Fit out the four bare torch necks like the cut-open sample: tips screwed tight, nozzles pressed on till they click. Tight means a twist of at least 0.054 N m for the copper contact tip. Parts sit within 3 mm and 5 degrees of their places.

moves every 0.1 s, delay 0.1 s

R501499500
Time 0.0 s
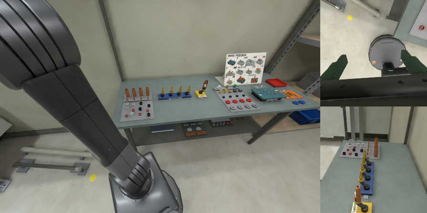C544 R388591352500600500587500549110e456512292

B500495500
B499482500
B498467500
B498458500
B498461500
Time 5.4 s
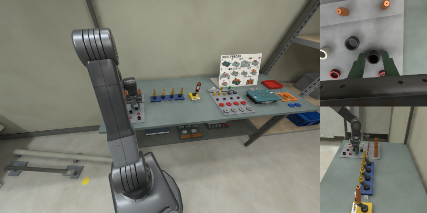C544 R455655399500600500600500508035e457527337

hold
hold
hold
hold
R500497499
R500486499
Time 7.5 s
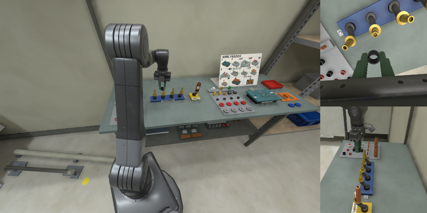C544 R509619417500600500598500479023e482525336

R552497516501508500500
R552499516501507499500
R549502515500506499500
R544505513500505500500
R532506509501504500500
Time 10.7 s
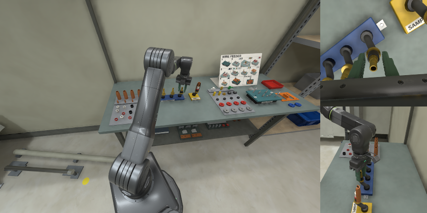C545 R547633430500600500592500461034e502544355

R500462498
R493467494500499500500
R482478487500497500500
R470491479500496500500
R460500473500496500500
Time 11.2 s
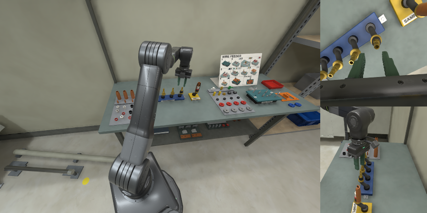C545 R542619427500600500593500464034e498538349

R454507469500494500500
R453510469500492500500
R454512469500491500500
R455513469499491501500
R455514469499491501500
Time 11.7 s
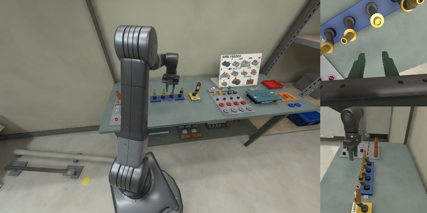C544 R518624411501600500597500476034e486525335

R455515469500492500500
R455515469500492500500
R455516469500491500500
R456517470500491500500
R456517470500491501500
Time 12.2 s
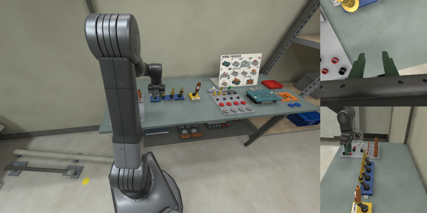C544 R495632395501600500600499492034e477518324

R456518470500491501500
R456519470500491500500
R457520472500492500500
R461521474500494501500
R469519479500495501500
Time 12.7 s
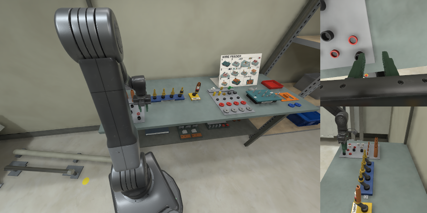C544 R472643380501600500600499508034e468516318

R479515485500496501500
R489509492500497500500
R496504497
hold
hold
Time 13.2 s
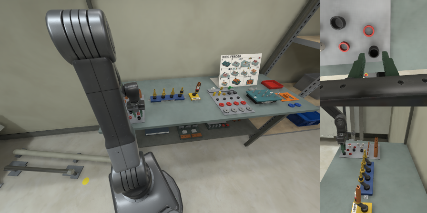C544 R464649375501600500599499513034e463517318

hold
R500506499
R500512500
R500514500
R501512499
R501507499
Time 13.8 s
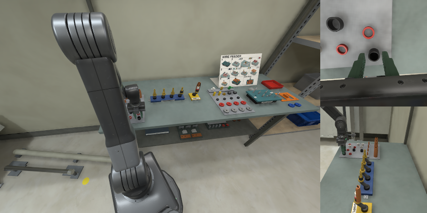C544 R464653375500600500599499513034e462518322

hold
hold
hold
R500500499500500500466
hold
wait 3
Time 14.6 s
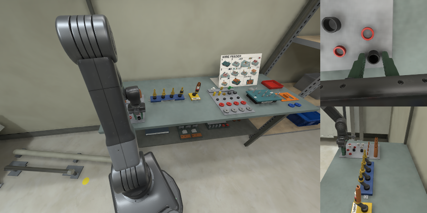C544 R464655375500600500599500513034e462519324

hold
R500492499
R500481499
R503468503
R510459508500502500500
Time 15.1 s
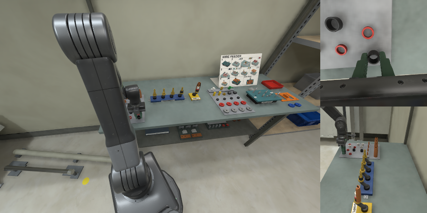C544 R464651375500600500599500513023e463518320

R520458515499504500500
R529463522499505500500
R534470527500505500500
R537476530500507500500
R539480531500508500500
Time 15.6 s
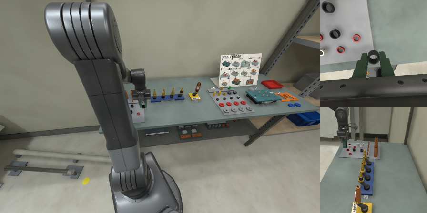C544 R475632384500600500600500507023e470514313

R540483532500508499500
R540485532501508499500
R540487532501508499500
R541489532500508500500
R541491533500508500500
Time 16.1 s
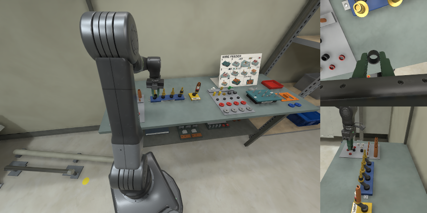C544 R497623402500600500600500492023e476518324

R541493533500508500500
R541494533501508499500
R540496532501507499500
R537499529500506499500
R530502523500505500500
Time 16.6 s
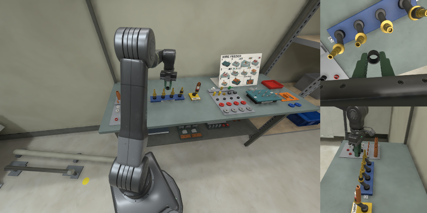C545 R519619420500600500598500478023e486528340

R520504515501504500500
R511504508501503500500
hold
hold
hold
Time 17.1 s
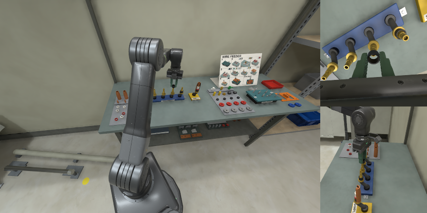C545 R528621428499600500596500471023e491534348

hold
hold
R499505498
R499511497
R499515498
R500515498
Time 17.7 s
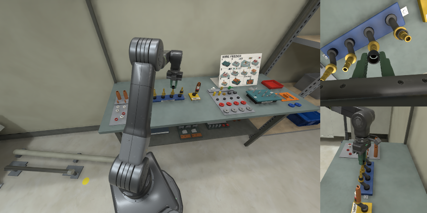C545 R528624427500600500596500472023e491535348

R500515499
R500514499
R499513499
R499511498
R500510499
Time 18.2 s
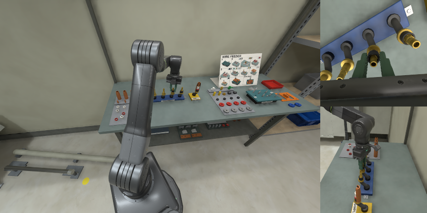C545 R528633427499600500596500472023e492537350

R500507499
hold
R500501499
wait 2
R500500499500500499514
R500500499500500499511
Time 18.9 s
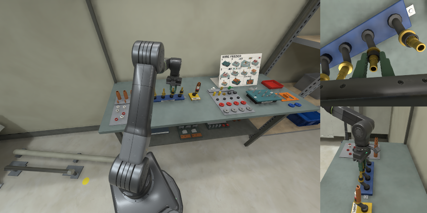C544 R528635428500600500596500472023e492538351

hold
hold
hold
hold
R499491498
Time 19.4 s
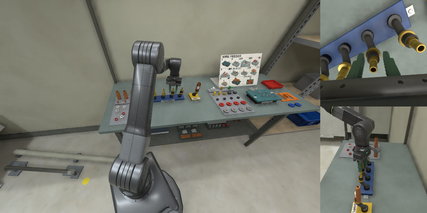C545 R528635427500600500596500472037e492538351

R499478498
R499466498
R498457499
R488460497500498500500
R472469492500496500500
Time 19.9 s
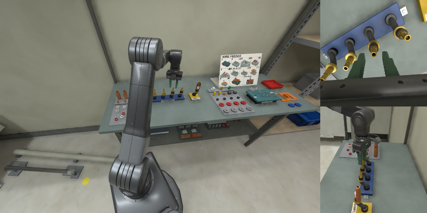C545 R527620427500600500596500472034e491534347

R457482488500495500500
R449492486500495500500
R446501485500493501500
R445506485500492501500
R445509485500491500500
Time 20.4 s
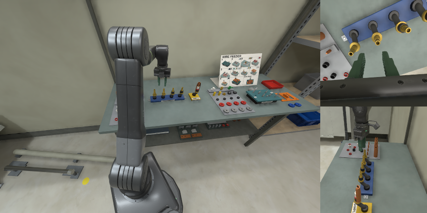C545 R503615421500600500598500483034e481526338

R446512485500491500500
R447515485500491500500
R447517485500491501500
R448519486500491501500
R449522486500491500500
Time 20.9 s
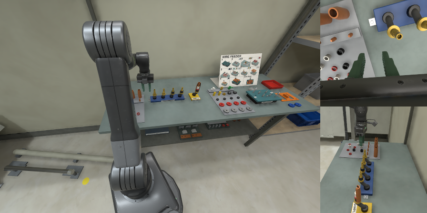C544 R475623414500600500600500499034e469522332

R451525486500490500500
R453529487500490501500
R458532489500492501500
R465536490500494500500
R476534492500495500500
